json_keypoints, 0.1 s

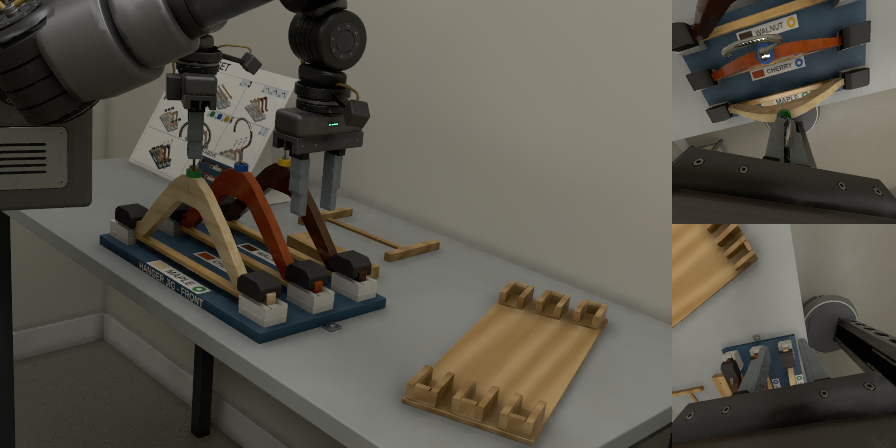R 400 -220 1043, 0 0 -100, -96 -28 0, 40. L 335 70 1041, 1 0 -100, -21 -98 0, 3. Base. Camera -73 -1178 1359, 45 84 -30, 89 -44 9
{"right": {"points": [399.9, -219.4, 1162.6, 429.0, -211.2, 1042.6, 371.8, -228.1, 1042.5]}, "left": {"points": [334.0, 69.7, 1161.2, 332.2, 58.3, 1041.2, 337.1, 81.1, 1041.2]}, "base": [0.0, 0.0, 0.000]}

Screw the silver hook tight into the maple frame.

{"right": {"points": [400.1, -219.4, 1162.6, 429.1, -211.1, 1042.6, 371.9, -228.1, 1042.5]}, "left": {"points": [334.4, 70.1, 1161.1, 327.9, 62.4, 1041.1, 341.8, 77.0, 1041.2]}, "base": [0.1, 0.0, 0.000]}
